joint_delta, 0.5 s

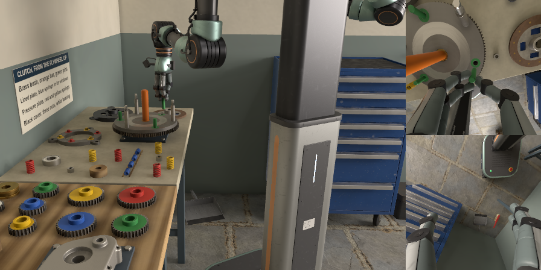R joints -23 51 133 46 -96 -58, 302 -340 226, 0 0 -100, 0 100 0, 126, tips 0 -75 146, 12 74 147, -12 74 147. L joints -8 2 110 1 -104 130, 366 250 129, -2 3 -100, 64 -77 -4, 1, tips 0 10 146, 12 -12 147, -12 -5 145. Torso joints 917. Base. Camera -925 785 455, 83 -45 -32, -47 -88 1

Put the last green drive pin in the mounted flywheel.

R501499499500499499500t500500500i500500500m500500500 L498501502501503501499t500496498i500507498m500500500
